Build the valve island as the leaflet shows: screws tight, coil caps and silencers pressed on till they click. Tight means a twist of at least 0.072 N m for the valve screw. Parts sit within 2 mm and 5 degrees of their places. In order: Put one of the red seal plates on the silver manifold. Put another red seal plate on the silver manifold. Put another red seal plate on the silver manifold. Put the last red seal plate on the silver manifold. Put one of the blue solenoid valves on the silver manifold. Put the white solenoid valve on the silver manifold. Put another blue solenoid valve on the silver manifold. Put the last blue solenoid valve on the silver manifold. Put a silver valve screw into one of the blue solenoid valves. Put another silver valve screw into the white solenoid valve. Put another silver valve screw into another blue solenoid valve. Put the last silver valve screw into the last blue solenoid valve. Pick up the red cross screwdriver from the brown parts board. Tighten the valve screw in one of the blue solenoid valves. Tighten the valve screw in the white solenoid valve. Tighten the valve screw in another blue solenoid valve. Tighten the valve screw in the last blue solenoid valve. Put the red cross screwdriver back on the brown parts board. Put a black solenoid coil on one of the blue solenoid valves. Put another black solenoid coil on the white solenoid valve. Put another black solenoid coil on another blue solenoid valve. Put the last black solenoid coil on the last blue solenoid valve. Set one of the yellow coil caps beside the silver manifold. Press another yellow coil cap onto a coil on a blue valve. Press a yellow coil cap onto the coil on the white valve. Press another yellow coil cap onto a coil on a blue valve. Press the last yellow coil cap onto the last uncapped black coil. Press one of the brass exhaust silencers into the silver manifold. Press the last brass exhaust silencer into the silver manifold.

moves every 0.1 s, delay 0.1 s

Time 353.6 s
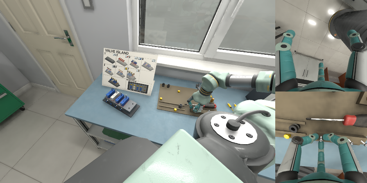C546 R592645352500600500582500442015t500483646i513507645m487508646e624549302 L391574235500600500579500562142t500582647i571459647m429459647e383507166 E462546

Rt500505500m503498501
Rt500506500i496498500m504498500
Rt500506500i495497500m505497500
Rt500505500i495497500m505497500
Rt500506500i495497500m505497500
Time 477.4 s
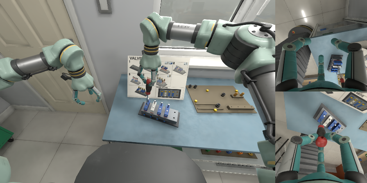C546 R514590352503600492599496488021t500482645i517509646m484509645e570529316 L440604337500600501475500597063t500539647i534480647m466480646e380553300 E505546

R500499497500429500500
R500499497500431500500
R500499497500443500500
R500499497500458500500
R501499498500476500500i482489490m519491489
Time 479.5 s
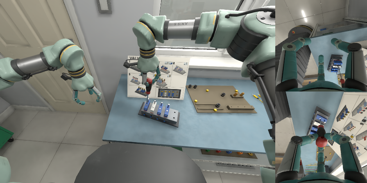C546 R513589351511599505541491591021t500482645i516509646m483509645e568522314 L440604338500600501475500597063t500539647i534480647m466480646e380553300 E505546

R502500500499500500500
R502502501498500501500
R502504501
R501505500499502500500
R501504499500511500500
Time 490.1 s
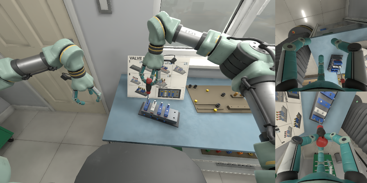C546 R515589353493599493457490410019t500484644i516510645m483509646e575540317 L440604337500600501475500597063t500539647i534480647m466480646e380553300 E505546

R497498498501429500500
R497498498501429500500
R497498497500430500500e486489499
R498498496500430500500
R499499495500430500500
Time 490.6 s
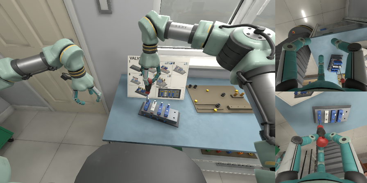C546 R513589353505599491570490429019t500484644i516510645m483509646e568531317 L440604337500600501475500597063t500539647i534480647m466480646e380553300 E505546

R499498495500429500500t500510495m519493489
R500498494500429500500
R501498494500430500500
R502499494500430500500
R503499495500432500500i481491490m520492489
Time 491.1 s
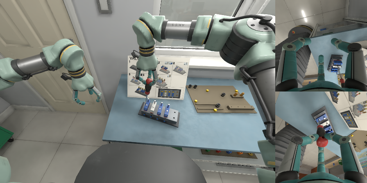C546 R512589352510599499597490521019t500484644i516510645m483510646e567526315 L440604337500600501475500597063t500539647i534480647m466480646e381553300 E505546

R503498495500443500500
R503498497500458500500e507501499
R502499498500477500500
R501499498500490500500
Rt500509496i482492490m519492489
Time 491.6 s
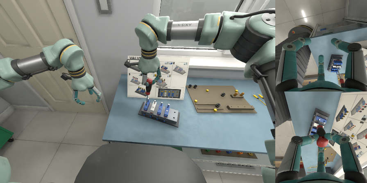C546 R513589351507599507545490589019t500485644i516510646m483510646e571523314 L440604338500600501475500597063t500539647i534480647m466480646e380553300 E505546

hold
hold
R501499500501500499500
R501499501503500499500
Rt500508496i482493490m519493489
R501499499
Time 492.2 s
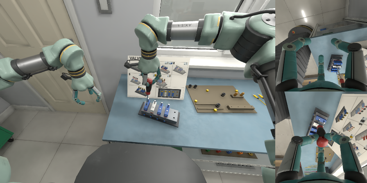C546 R513589351508599509541489591019t500485644i516510646m483510646e571523314 L440604338500600501475500597063t500539647i534480647m466480646e380553300 E505546

hold
hold
R501499497501500500500
R501499495502500500500
R501501495
R501503497501502500500
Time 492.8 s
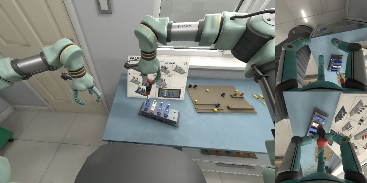C546 R513589351508599511541487590019t500485644i516510646m483510646e572523313 L440604338500600501475500597063t500539647i534480647m466480646e380553300 E505546

R501503499500511500500
R500501500500524500500
R499500501500543500500
R498499502500558500500
R498499503500567500500
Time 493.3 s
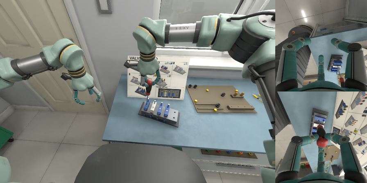C546 R513590350510599510557486581019t500485644i516510646m483510646e569524314 L440604338500600501475500597063t500539647i534480647m466480646e380553300 E505546

R499499503500569500500t500508497i481493490m520493489
R501499504500570501500e489517507
R502499504500570501500e494517506
R504499504500570501500t500507497i482494490m519493489e499518505
R505499502501570500500t500506497i482495491m518494490
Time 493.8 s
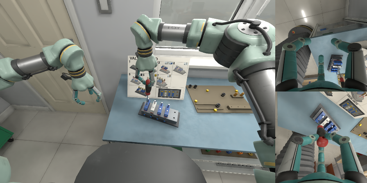C546 R512591352513599494597486480019t500485645i516510646m483510646e564529317 L440604338500600501475500597063t500539647i534480647m466480646e381553300 E505546

R505499501501570500500t500505498i483495492m517494491
R506499501501571500500i484495492
R506499500500570500500t500504498
R507499499500571500500m516494491
R506499497500570500500t500504498i484496492e520523500
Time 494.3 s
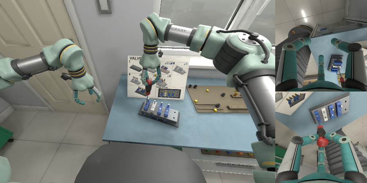C546 R514591354501599486525487404020t500485645i516510646m483510646e569536318 L440604337500600501475500597063t500539647i534480647m466480646e381553300 E505546

R506499497501571500500t500503499m517494491e521524499
R505499495500570499500t500504498i483495491m518494490e519525498
R504499495500571499500
R503499494500570500500
R503499494500571500500
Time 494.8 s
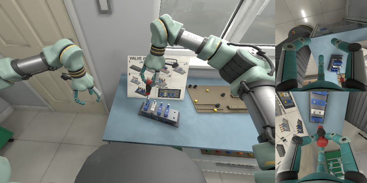C546 R515591353489599493426487434020t500484645i516510646m483510646e578546317 L440604337500600501475500597063t500539647i534480647m466480646e380553300 E505546

R501499493500570500500t500506498i482495491m519493490
R500499494500569500500t500506497i481495490m520493489
R499499494500562500500
R499498495500552500500t500509495i485490491m515491491e492512502
R500496497500532500500m514492493
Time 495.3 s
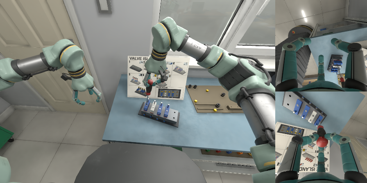C546 R515591351489599507407488535019t500485644i516510646m484510645e581554316 L440604338500600501475500597063t500539647i534480647m466480646e380553300 E505546

R501493498500512500500i484490490m515492492
R502493499500487500500t500510495
R502495500500468500500i483490490
R503498502500449500500m516493492
R502498503500438500500
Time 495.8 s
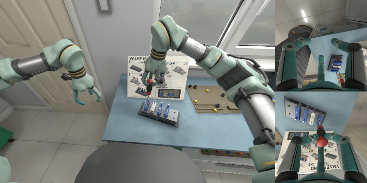C546 R515589351490599508411488545019t500485644i516510646m484509645e581554317 L440604338500600501475500597063t500539647i534480647m466480646e380553300 E505546

R501498504500432500500
R500498504500430500500
R499499504500429500500
R498499503500429500500e482482503
R497498502500430500500
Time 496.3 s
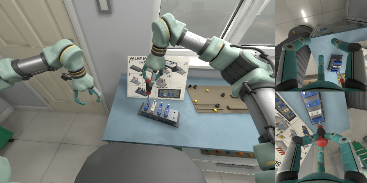C546 R515590353489599495416488447018t500485644i516509646m484509645e579546317 L440604338500600501475500597063t500539647i534480647m466480646e380553300 E505546

R497498501500430500500
R496498500501430500500
R496498499501429500500m515494492
R496498498501429500500
R497498497500429500500
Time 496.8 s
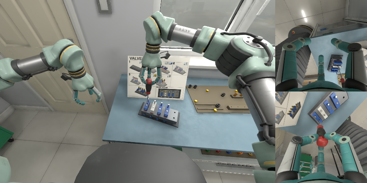C546 R514589353499599488510488401018t500485644i516509646m484509645e570536317 L440604337500600501475500597063t500539647i534480647m466480646e380553300 E505546

R497498496500430500500
R498498495500430500500e489489499
R498498494500430500500e494491498
R499499493500429500500
R500499493500429500500
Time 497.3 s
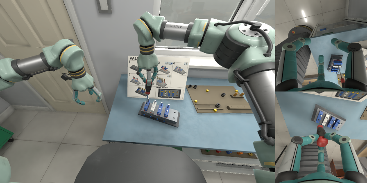C546 R512589353511599494593488465018t500485644i516509646m484509645e565529316 L440604337500600501475500597063t500539647i534480647m466480646e381553300 E505546

R502498493500430500500
R503498494500430500500i482490489m515495493
R504499494500432500500
R503498496500443500500
R503498497500458500500
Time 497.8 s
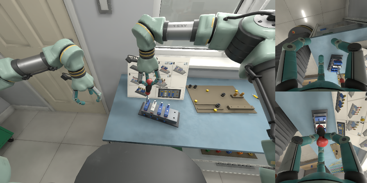C546 R513589351511599506579488560018t500485644i516509646m484509645e569524314 L440604338500600501475500597063t500539647i534480647m466480646e381553300 E505546

R502498498500477500500
R502499498500490500500
R501499498
hold
hold
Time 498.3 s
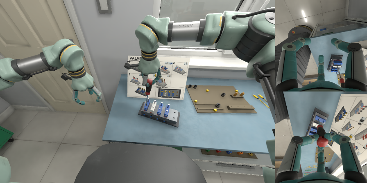C546 R513589350507599510541487590018t500485644i516509646m484509645e572523313 L440604338500600501475500597063t500539647i534480647m466480646e380553300 E505546

R501498500500500499500
R501499501499500498500
Ri481491488
R500499500
hold
hold
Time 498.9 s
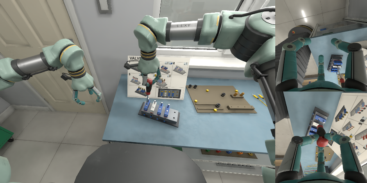C546 R513589351509599509541488591018t500485644i516510646m484509645e571522313 L440604338500600501475500597063t500539647i534480647m466480646e381553300 E505546

hold
R501499499501500500500
R501500499502500500500
R501502499
R501505499501502500500
R501504499500511500500e496509504
R501502500500524500500
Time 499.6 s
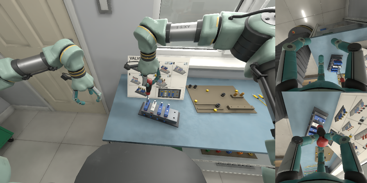C546 R513590351509599511541486590018t500485644i516510646m484509645e571523314 L440604338500600501475500597063t500539647i534480647m466480646e380553300 E505546

R500501501500543500500
R500501502500558500500t501509496i480490488m516495493
R501501502500568500500
R502501502500571500500
R503501501500571501500
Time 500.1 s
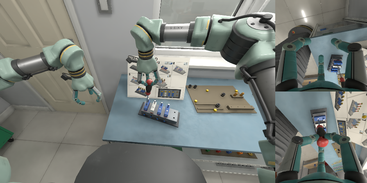C546 R513591352514599503588486545018t500486644i516510646m484510645e566526315 L440604338500600501475500597063t500539647i534480647m466480646e381553300 E505546

R503501501500571501500e497518506
R504501501500571501500t501507496i481490488m515495493
R504501501500571500500
R505501500500571500500
R504501499501571500500t501507497i480490488
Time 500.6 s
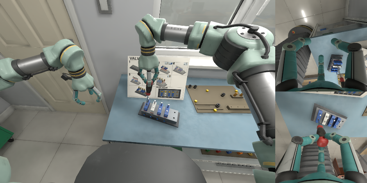C546 R513591353508599489580487441018t500486644i516510646m484510645e566532317 L440604338500600501475500597063t500539647i534480647m466480646e381553300 E505546

R505501498501571500500t501508497i479490487m516495493e519524501
R505501497500571500500t501509496i478490486
R505501496500572500500
R504501496500572500500t501508496i480490487m515495493
R503501496500571500500t501507497i480491488m515496494
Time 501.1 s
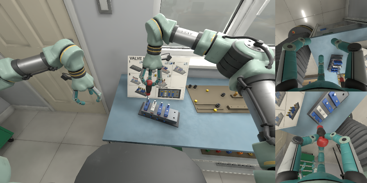C546 R514591353494599488483487402018t500486644i516510646m484510645e574540317 L440604338500600501475500597063t500539647i534480647m466480646e380553300 E505546

R503501496500571500500
R502501495500571500500e510525499
R501501495500571500500t501506497i481491489m514496494e505526500
R500501495500571500500t501505497i482491489m513497494e501523501
R499501496499570500500t501505498m513497495
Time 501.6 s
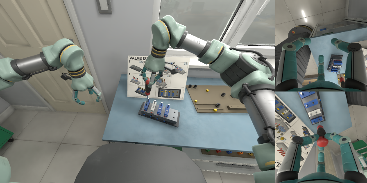C546 R515590352487599499408488462018t500486644i516510646m484510645e581550317 L440604338500600501475500597063t500539647i534480647m466480646e380553300 E505546

R499501496499563500500t501505498m512497495
R499500497500552500500t501506497i480491488m513497494
R500498497500533500500i481491489
R501495498500513500500
R502494499500488500500
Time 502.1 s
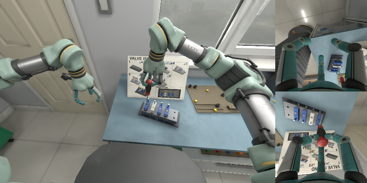C546 R514591351492599510419488557018t500485644i516510646m484509645e579555317 L440604338500600501475500597063t500539647i534480647m466480646e380553300 E505546

R503495500500467500500t501506498i480491488m513497495
R503497500500449500500
R503498501500438500500
R502499501500432500500t501505498i482491489
R502498502500430500500t501503498i483492490m512498495
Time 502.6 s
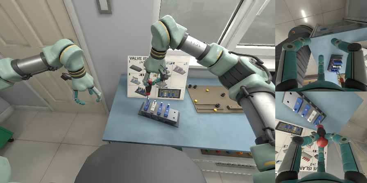C546 R515590351488599504401488509018t500486645i516511646m484510645e581551317 L440604338500600501475500597063t500539647i534480647m466480646e380553300 E505546

R501498502500430500500t501502498i484492490m511499496e489484502
R500498502501430500500t501502499i485493491m510499497
R499499501500429500500t501503499i482491489m511499496
R499498501501429500500t501506498i479490487m514497494
R498498500500429500500t501506497
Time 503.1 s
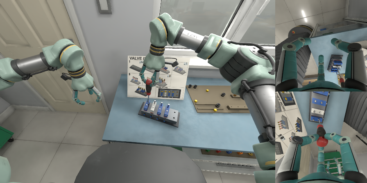C546 R515590352491599491447488416019t500485644i516510646m484510645e577543317 L440604337500600501475500597063t500539647i534480647m466480646e380553300 E505546

R498498500500430500500t501505498i482491489
R498498500500430500500t501504498i483492489m513498495
R498498499501430500500t501504498m512499495
R498499498500429500500t501503499i483492490
R498499497500429500500t501504498i482491489
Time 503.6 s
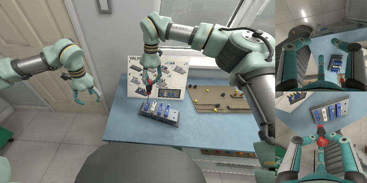C546 R514590353504599488552488415019t500485644i516510646m484509645e568533317 L440604337500600501475500597063t500539647i534480647m466480646e380553300 E505546

R499499496500429500500t501504498i480490488m513498495e492491499
R499498496500430500500t501504498i481491488
R500498495500430500500t501504498
R500498496500430500500t501505498i480490488
R501498495500430500500t501505498i479490487m514498494
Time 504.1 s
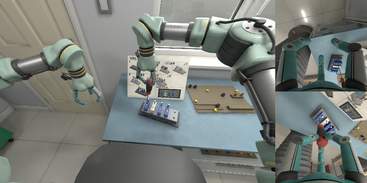C546 R513590352512599497599487498019t500485644i516510646m484509645e566527316 L440604337500600501475500597063t500539647i534480647m466480646e381553300 E505546

R501499495500432500500t501505498
R502498496500443500500t501505498i480491488
R502499497500458500500t501505498i481491489
R502498498500477500500t501504498
R501498498499490500500
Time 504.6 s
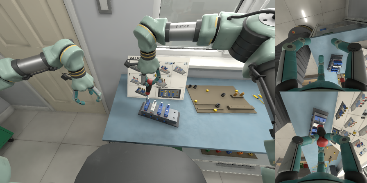C546 R513590351509599509549487586019t500485644i516510646m484509645e570523314 L440604338500600501475500597063t500539647i534480647m466480646e380553300 E505546

Rt501504498i481491488m513499495
Rt501504498i480490488
Rt501505498i479490487m514499495
Rt501505498
R500498499500500498500t501505498m514498494
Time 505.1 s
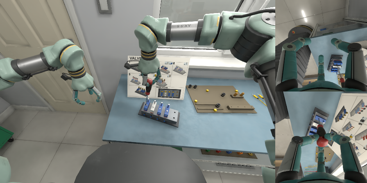C546 R513590351508599509541488590019t500485644i516510646m484509645e571523313 L440604338500600501475500597063t500539647i534480647m466480646e381553300 E505546

R499498499500500496500t501505498i481491488
Rt501504498m514499494
R500498499t501504498i482491489m513499495
Rt501504498
Rt501504499i480491488
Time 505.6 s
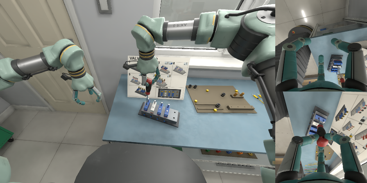C546 R513589351512599509540487591019t500485644i516510646m484510645e568522314 L440604338500600501475500597063t500539647i534480647m466480646e381553300 E505546

Rt501504498i479490487
Rt501504498i480491487
Rt501504498i481492489
Rt501504499
R501498498t501504498i479490487
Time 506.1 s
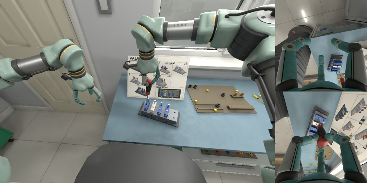C546 R513589351512599509541487590019t500485644i516510646m484509645e568522314 L440604338500600501475500597063t500539647i534480647m466480646e380553300 E505546

R501499497501500500500t501504498
R501501497t501504498i481492489
R501504498501502500500t501503499
R501504499500511500500t501504498i480491487
R500502500500524500500t501504498i479491487e491510505
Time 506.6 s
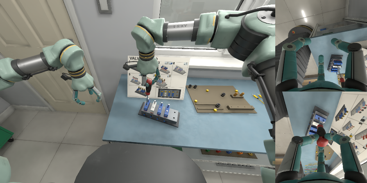C546 R513590351512599510541486590019t500485644i516510646m484509645e568522314 L440604338500600501475500597063t500539647i534480647m466480646e380553300 E505546

R500500501500542500500t501504499i481492489
R500500502500557500500t501504498i480491488m514499494
R501500503500567500500t501505498i479491487
R502500503500570500500t501504498i481491488
R503500502500571501500t501504499m513499495
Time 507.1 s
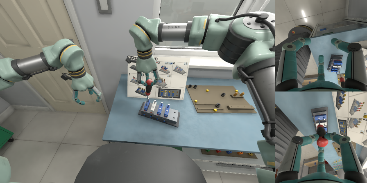C546 R512591352516599500588486545019t500485644i516510645m484510645e564525316 L440604338500600501475500597063t500539647i534480647m466480646e381553300 E505546

R504500502500571501500t501504498
R505500501500571501500t501504498i480491488m514499495
R505500500500571500500e510520504
R505500500500571500500t501504499m513499495e515522503
R505500499501571500500t501504499
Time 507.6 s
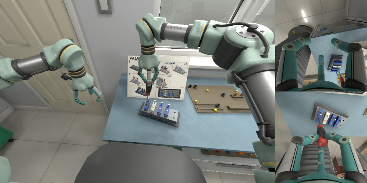C546 R513591353507599486580486441019t500485644i516510645m484510645e565531317 L440604338500600501475500597063t500539647i534480647m466480646e381553300 E505546

R505500498501570500500t501504498i480492488
R505500497501570500500t501503499i481492489
R505500496500569500500t501503498i482492489m512499495
R504500496500568500500t501503499i483492490
R503500496500567500500t501502499i482493490e519525497
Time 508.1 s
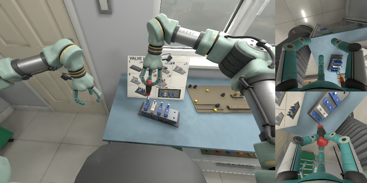C546 R514591353492599488483487402017t500485644i514509644m484510645e575540317 L440604338500600501475500597063t500539647i534480647m466480646e380553300 E505546

R502500495501567500500t501504498i480493488m514497494e513525499
R502500495500569500500t501504498m513497494
R501500494500570500500t501504498
R500500495500570500500t501504498m514496494
R499500495500570500500t501505498
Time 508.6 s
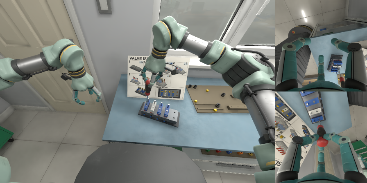C546 R515591352486599502406488469016t500485644i514508644m484510645e582550316 L440604338500600501475500597063t500539647i534480647m466480646e380553300 E505546

R498500496500564500500t501506497i480493488m516496493
R498500496500554500500t501506497
R499499497500535500500t501506497i480494488
R500499498499518500500t501506497m516495493
Rt501506497
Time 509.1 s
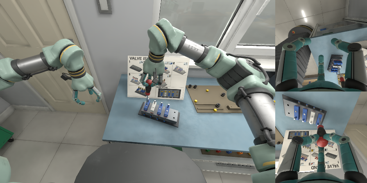C546 R514591351494599513418488555016t500486644i514508644m484510645e580554317 L440604338500600501475500597063t500539647i534480647m466480646e380553300 E505546

Rt501506497
Rt501506497
Rt501506497m517495492
R500497499t501506497
R500494499500499501500t501506497
R501494499500487501500t501506497i480494489
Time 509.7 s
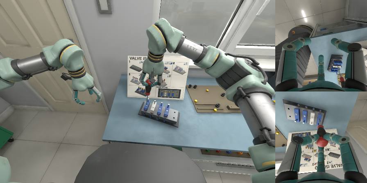C546 R514591351495599512420488559016t500486644i513508644m484509645e579553317 L440604338500600501475500597063t500539647i534480647m466480646e380553300 E505546

R502495499500471501500t501506497
R503497499500452500500t501506497
R504498500500439500500t501506497e506492498
R504498501500432500500e504491498
R503499502500430500500i481494490
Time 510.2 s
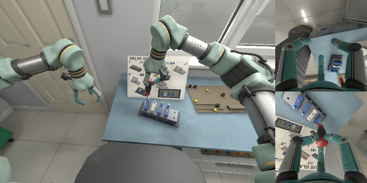C546 R514590351488599506401488502016t500486644i513508643m483509645e582551316 L440604338500600501475500597063t500539647i534480647m466480646e380553300 E505546

R502498502501431500500i482494490
R501497503501432500500t501506497
R500498502501433500500t501505497i482495490
R500499502500433500500m517496492
R499499501500432500500t501505498
